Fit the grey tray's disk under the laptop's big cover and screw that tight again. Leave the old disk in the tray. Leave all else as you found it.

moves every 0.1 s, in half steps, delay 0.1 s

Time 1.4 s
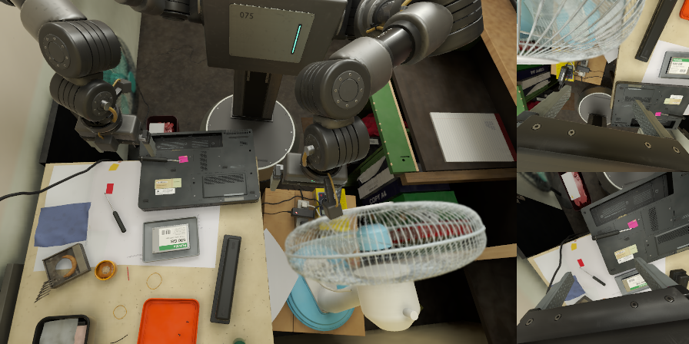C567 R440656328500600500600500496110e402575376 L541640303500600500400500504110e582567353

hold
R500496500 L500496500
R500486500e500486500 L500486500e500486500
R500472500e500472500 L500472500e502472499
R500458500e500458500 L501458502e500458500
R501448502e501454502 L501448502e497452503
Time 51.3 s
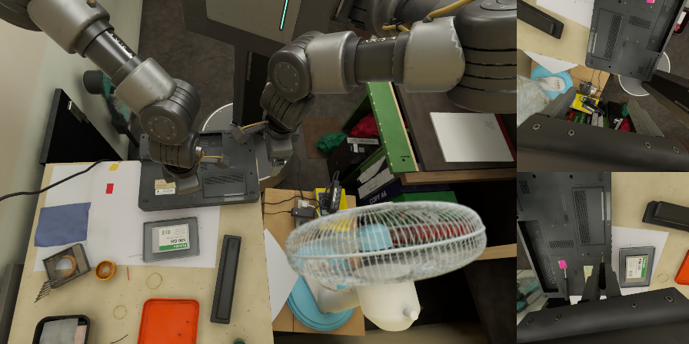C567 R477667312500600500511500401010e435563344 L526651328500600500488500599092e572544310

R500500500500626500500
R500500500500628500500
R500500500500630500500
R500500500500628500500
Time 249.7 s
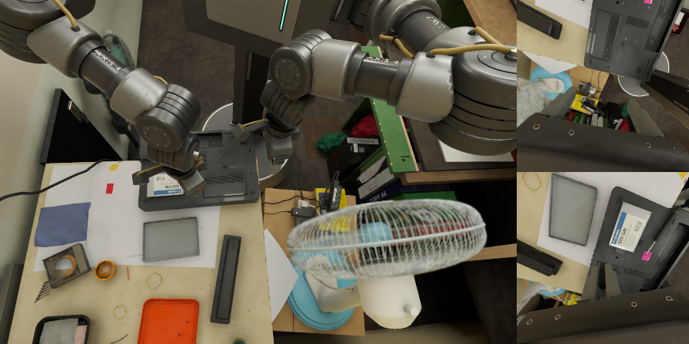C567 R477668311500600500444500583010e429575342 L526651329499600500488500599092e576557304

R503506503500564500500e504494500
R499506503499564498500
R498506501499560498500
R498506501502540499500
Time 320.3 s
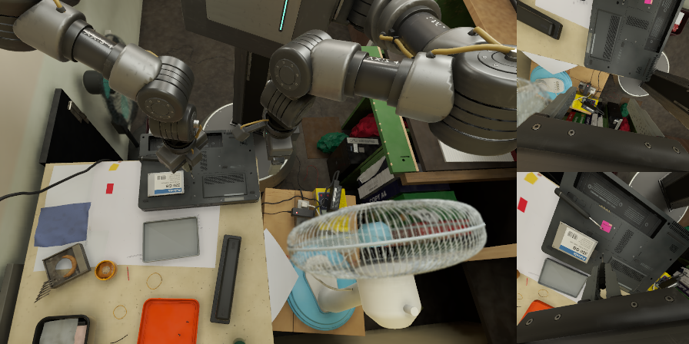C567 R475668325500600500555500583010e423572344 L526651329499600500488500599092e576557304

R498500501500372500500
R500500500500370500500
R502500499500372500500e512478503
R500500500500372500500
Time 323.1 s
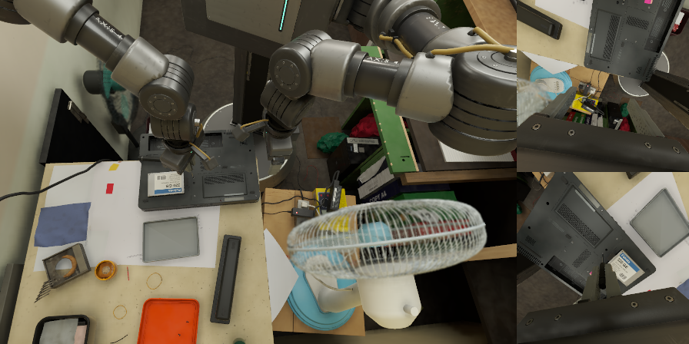C567 R475668325500600499439499421010e428563345 L526651329499600500488500599092e576557304

R497506499500632500500
R497506499499632498500
R497506499500630500500e489524496
R497506499500630500500
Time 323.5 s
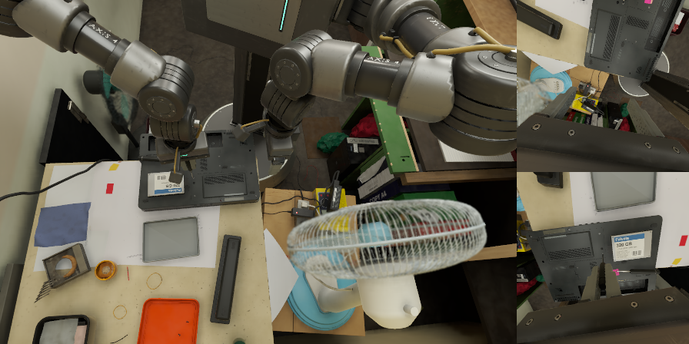C567 R475668325500600500401500488010e426567345 L526651329499600500488500599092e576557304

R499506498500630500500
R497506499498630501500e494524496
R497506499500630500500
R497506499500630500500
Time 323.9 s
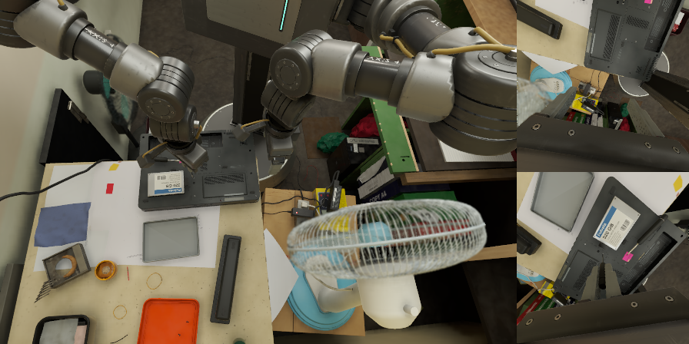C567 R475668325500600500437500578010e423572344 L526651329499600500488500599092e576557304

R497506499500630500500
R498506501498630501500e497504499
R498506501498630501500e506494499
R500506500500630500500
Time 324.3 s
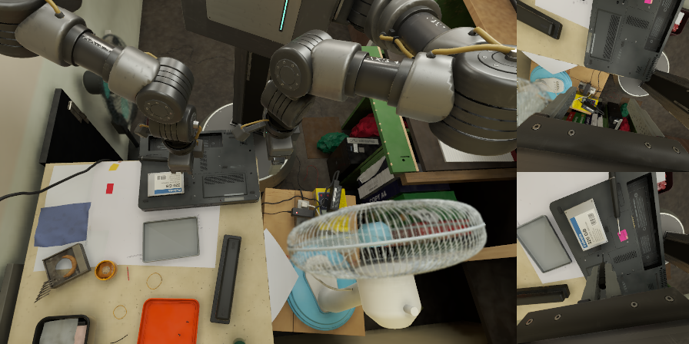C567 R475668325500600500511500599010e422575344 L526651329499600500488500599092e576557304

R499506498500630500500e504504498
R497506499500630500500e502498499
R497506499500622500500
R497506499500580500500
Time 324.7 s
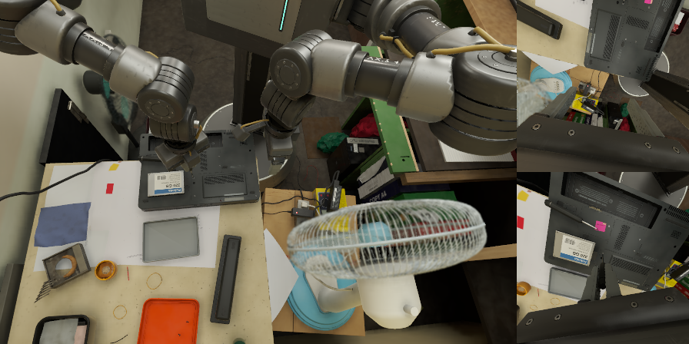C567 R475668325500600500584500554010e422574344 L526651329499600500488500599092e576557304

R497506499500534500500
hold
hold
R500502500
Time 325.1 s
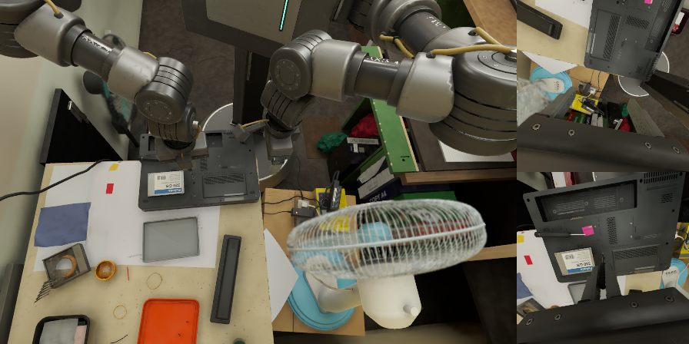C567 R475668325501600500598499521010e421575344 L526651329499600500488500599092e576557304

R500498500499492503500
R500498500499450503500e509482500
R500498500500404500500
R501498502500376500500
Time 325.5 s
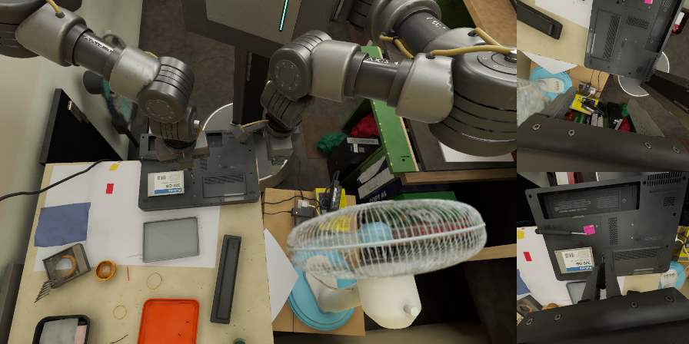C567 R475668325500600499595500532010e422574344 L526651329499600500488499599092e576557304

R500500500501372502500e512476501
R500500500501372502500
R500500500501370502500
R500500500500372500500e512476503
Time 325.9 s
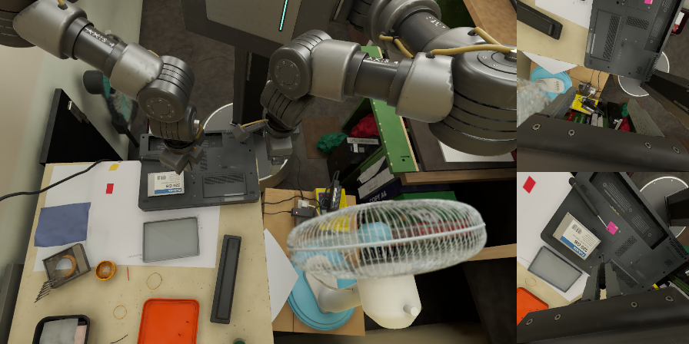C567 R475668325500600500525500597010e425569344 L526651329499600500488500599092e576557304

R498500501500372500500
R500500500500372500500
R500500500500370500500e512478503
R500500500500370500500
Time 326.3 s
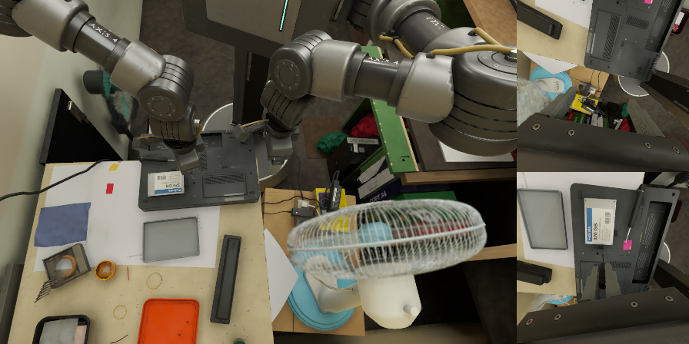C567 R475668325500600500440500580010e427564345 L526651329499600500488500599092e576557304

R500500500500372500500
R502500499500370500500e517478503
R500500500500374500500
R500500500500370500500
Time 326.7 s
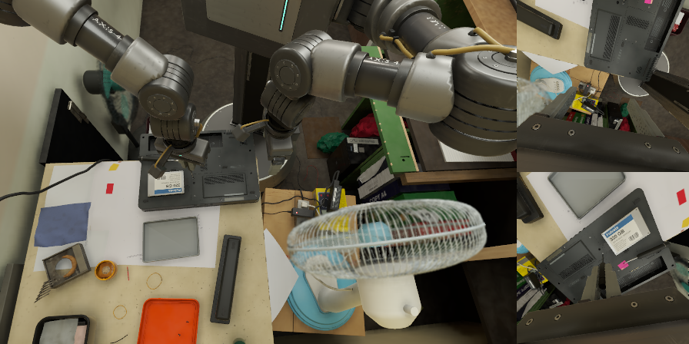C567 R475668325500600500400500503010e430560346 L526651329499600500488500599092e576557304

R500498500500372500500e518476505
R500500500500370500500
R500500500500372500500e507492501
R501500502500370500500
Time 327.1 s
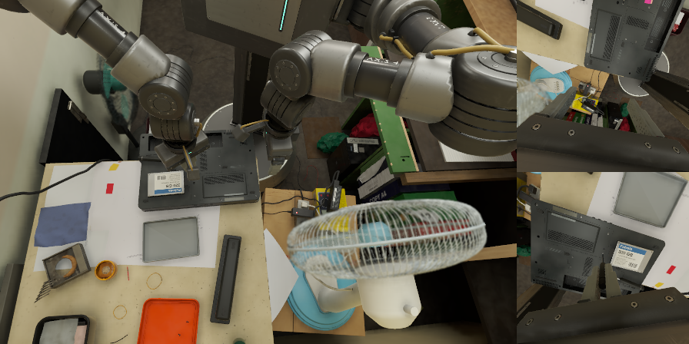C567 R475668325500600499435500424010e433556347 L526651329499600500488500599092e576557304

R500500500501372502500e504498500
R500500500501372502500e500502500
R501500502500380500500
R498504501500422500500
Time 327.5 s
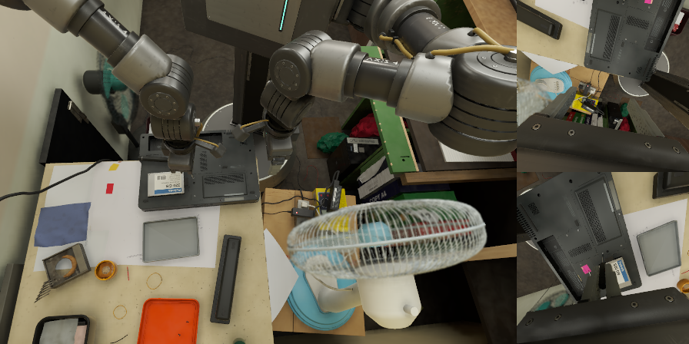C567 R475668325500600500519500402010e433556347 L526651329499600500488500599092e576557304

R498506501500466500500
hold
R500506500
hold
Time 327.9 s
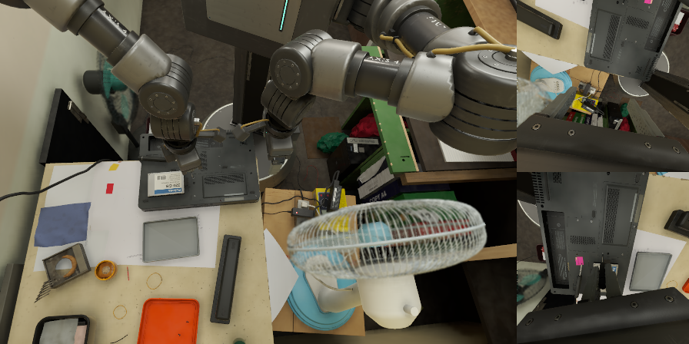C567 R475668325500600499542499409010e434556347 L526651329499600500488500599092e576557304

hold
R500506500500550500500
R500508500500600500500
R497508499500628500500
R497508499499632498500
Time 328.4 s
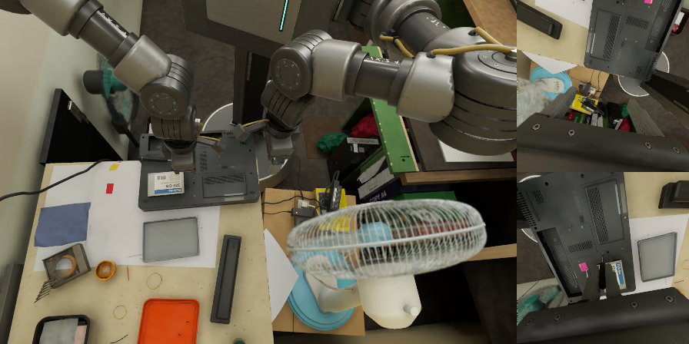C567 R475668325500600499490499400010e432559346 L526651329499600500488500599092e576557304

R497508499499632498500e482526495
R497508499500632500500e489522494
R499508498500632500500e489524494
R497508499500632500500e487528495
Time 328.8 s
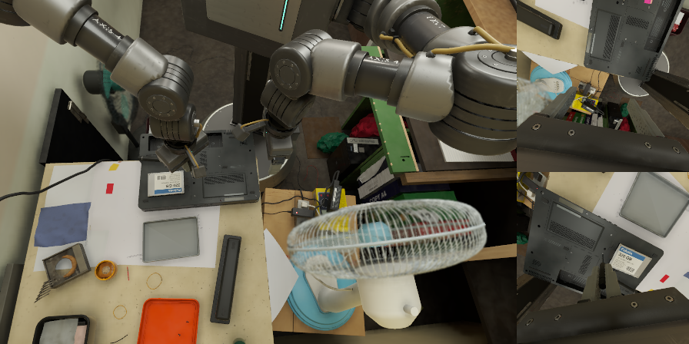C567 R475668325500600500416500446010e428563345 L526651329499600500488500599092e576557304

R497508499500632500500
R497508499500632500500
R497508499500632500500
R497508499500632500500e489526496
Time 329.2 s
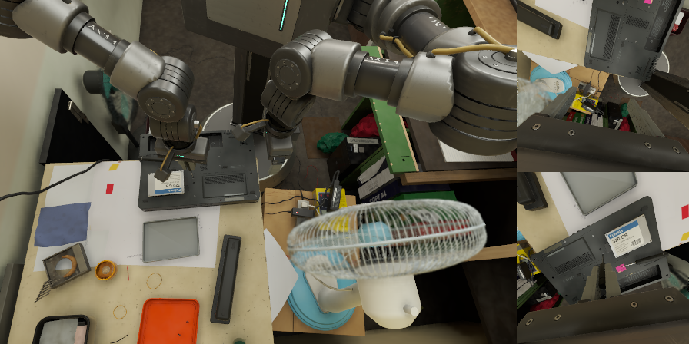C567 R475668325500600500405500531010e425568345 L526651329499600500488500599092e576557304

R497508499498632501500e494522496
R498508501498632501500
R497508499500632500500
R497508499500632500500
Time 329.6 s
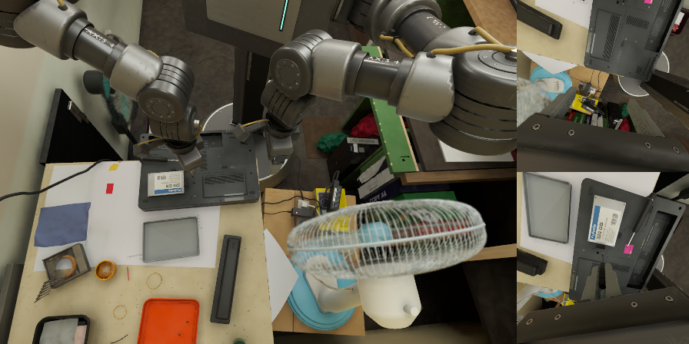C567 R475668325500600499466501594010e423572344 L526651329499600500488500599092e576557304

R497508499500632500500e492526497
R498508501500632500500e502502499
R497508499500632500500e500498500
R498508501500630500500e499510498
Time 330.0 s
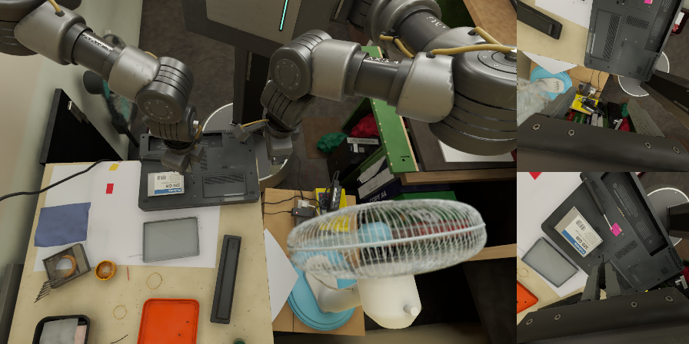C567 R475668325500600500552500585010e422574344 L526651329499600500488500599092e576557304

R500508500500632500500e497522497
R499508498500622500500e504504498
R497508499500580500500e506492499
R497508499500534500500
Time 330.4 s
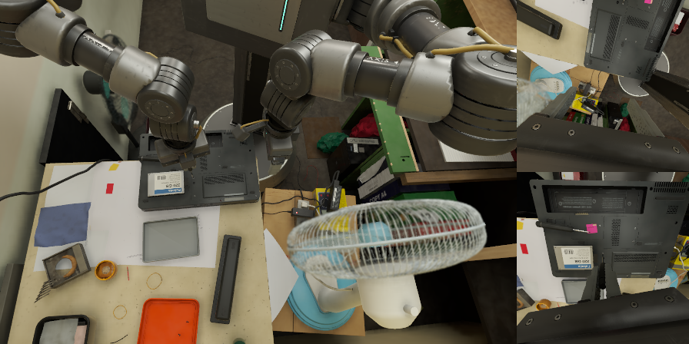C567 R475668325500600500597500525010e422574344 L526651329499600500488500599092e576557304

hold
hold
hold
R500500500
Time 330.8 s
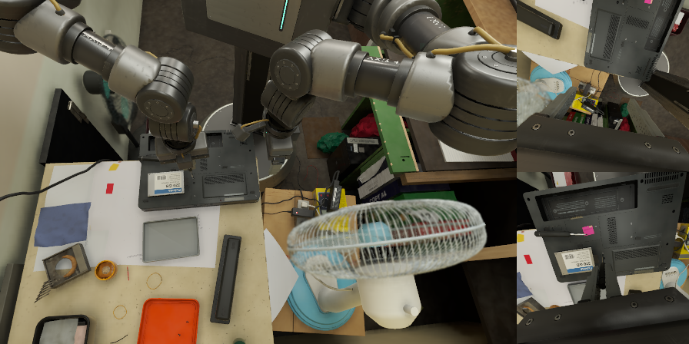C567 R475668325500600500598500522010e422574344 L526651329499600500488500599092e576557304

R500496500499494503500
R500494500499452503500
R501496502500406500500
R501498502500378500500e506478504
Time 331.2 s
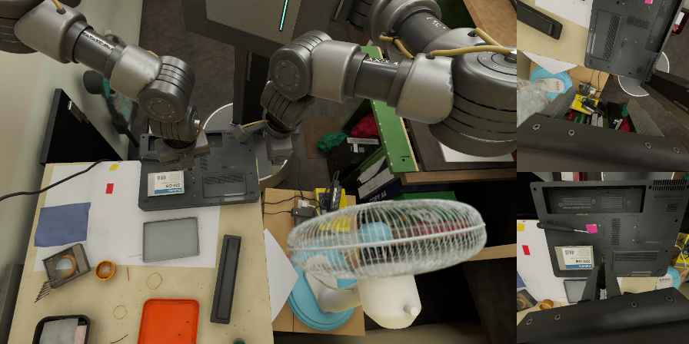C567 R475667325500600499586501551010e423572344 L526651329499600500488499599092e576557304

R498498501500372500500
R500498500500370500500
R500500500501370502500e514474502
R500502500501370502500
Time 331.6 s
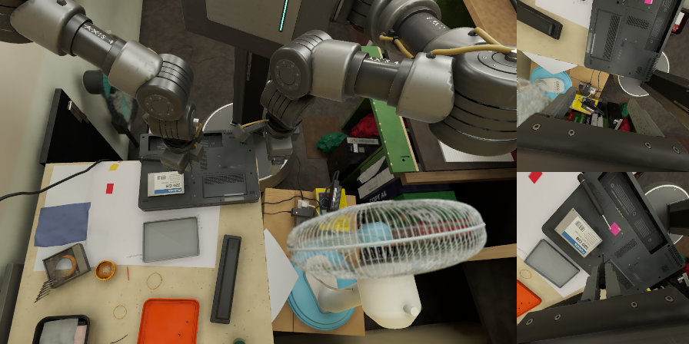C567 R475667325500600499526501597010e424569345 L526651329499600500488500599092e576557304

R502500499500370500500
R500498500500372500500e511478504
R500498500500374500500
R500498500500372500500
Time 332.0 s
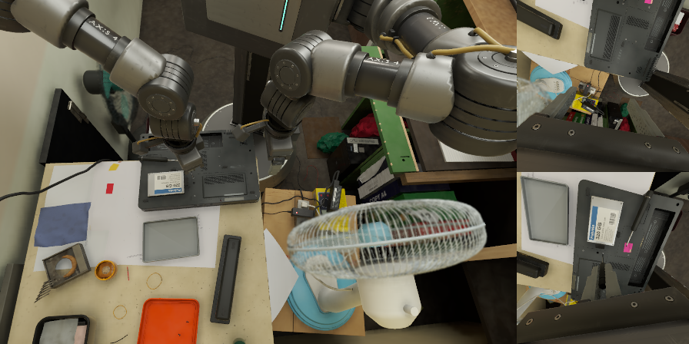C567 R475667325500600499431500573010e428563346 L526651329499600500488500599092e576557304

R500500500500372500500e517478503
R500500500500370500500
R502500499500372500500
R500500500500372500500e520478504
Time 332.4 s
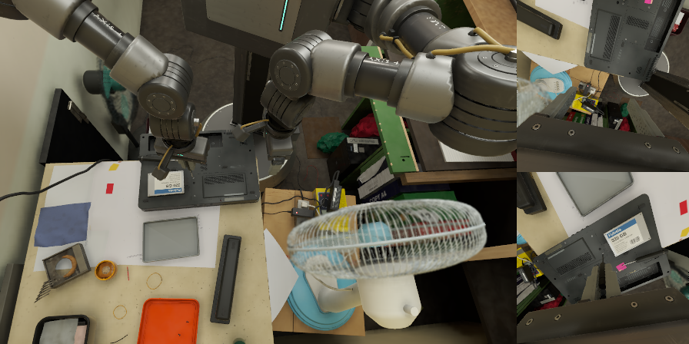C567 R475667325500600500400500502010e430559346 L526651329499600500488500599092e576557304

R500500500498374501500
R500498500500370500500e512486503
R501500502500372500500e503498501
R498500501501372502500
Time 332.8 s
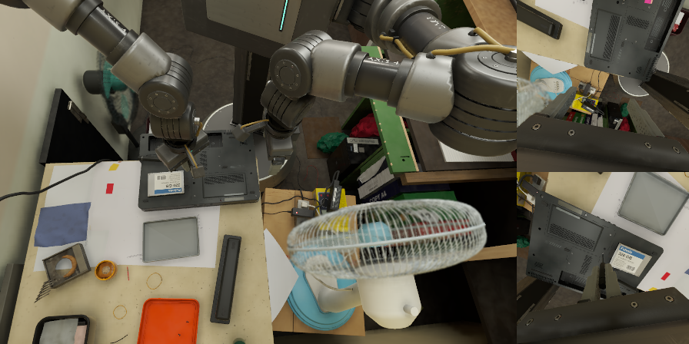C567 R475667325500600499435500424010e433556347 L526651329499600500488500599092e576557304

R498500501501370502500e497506499
R501500502500372500500
R501504502500382500500e499506498
R500506500500422500500e498508496
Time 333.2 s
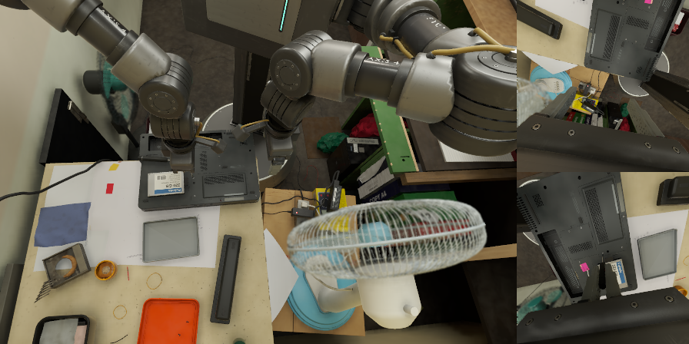C567 R475668325500600499528499404010e433556347 L526651329499600500488500599092e576557304

R500508500500466500500
R500506500e494514496
R500506500e497510497
Re497510497
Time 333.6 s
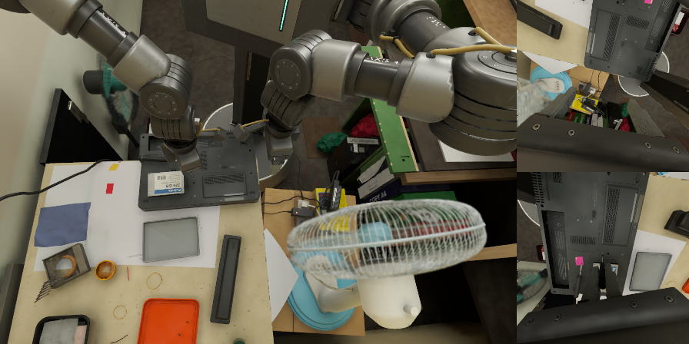C567 R475668325500600499543499410010e432557346 L526651329499600500488500599092e576557304

hold
hold
R499506498500550500500
R499508498500600500500
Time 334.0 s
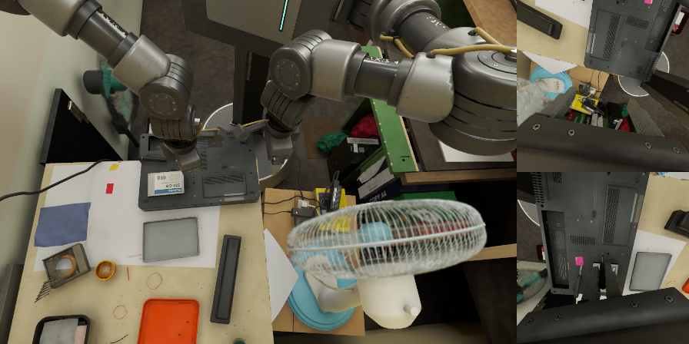C567 R475668325500600499533499406010e432558346 L526651329499600500488500599092e576557304

R497508499500628500500
R497508499499632498500e480524496
R497508499499632498500e485524496
R497508499500632500500e487526495
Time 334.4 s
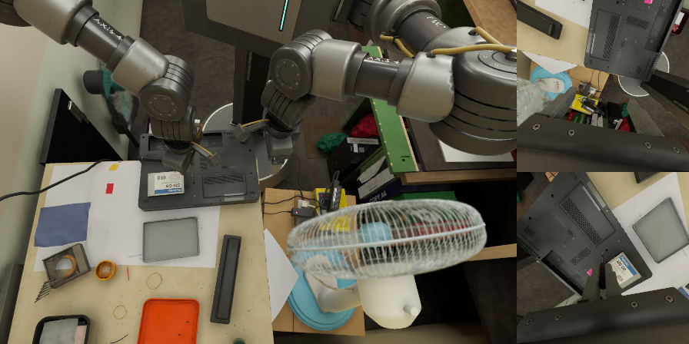C567 R475668325500600499448500414010e428563345 L526651329499600500488500599092e576557304

R499508498500632500500e487528495
R497508499500632500500e487528495
R497508499500632500500e489524496
R497508499500632500500e489526496
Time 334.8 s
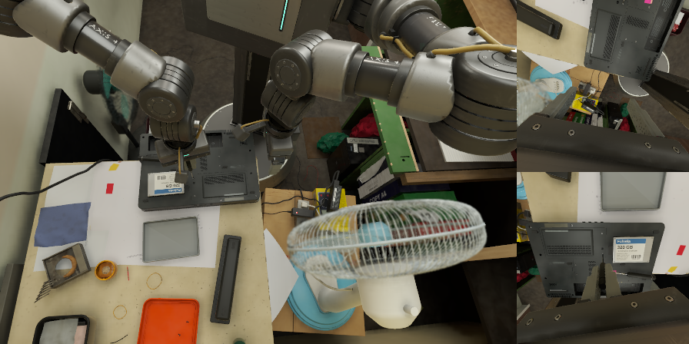C567 R475668325500600500403500477010e426566345 L526651329499600500488500599092e576557304

R497508499498630501500
R497508499498630501500
R497508499498632501500
R497508499500632500500
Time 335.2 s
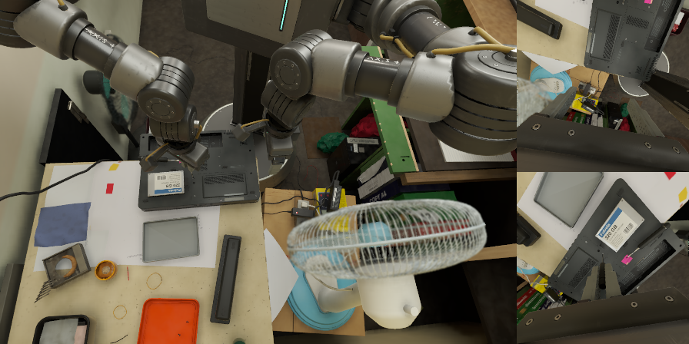C567 R475668325500600499421500561010e424571344 L526651329499600500488500599092e576557304

R497508499500632500500e490524498
R497508499500632500500e497508499
R497508499500632500500e502500499
R498508501498632501500e504504498
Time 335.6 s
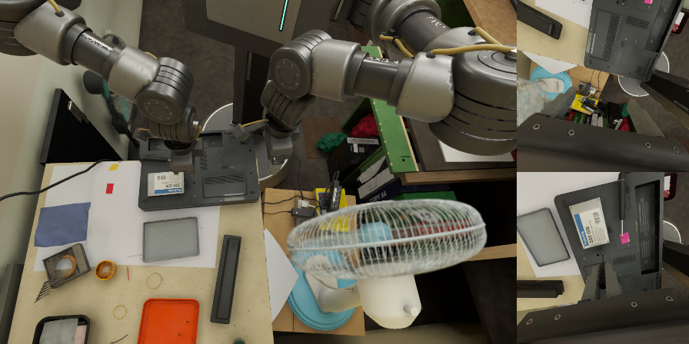C567 R475668325500600500499500600010e422574344 L526651329499600500488500599092e576557304

R500508500498630501500e505506498
R499506498500632500500e504502498
R497508499500630500500
R497508499500624500500e495518498
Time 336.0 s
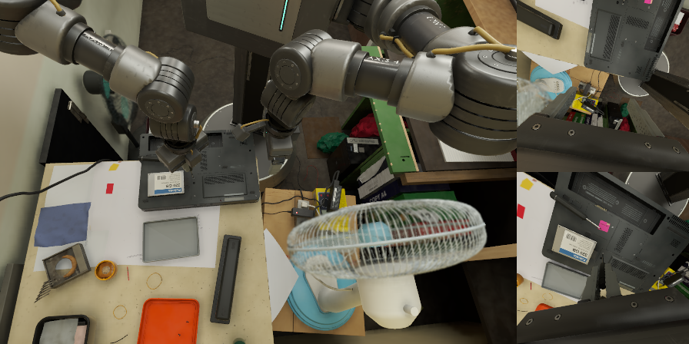C567 R475668325500600500577500563010e422574344 L526651329499600500488500599092e576557304

R497508499500582500500e497514499
R497508499500536500500
hold
hold
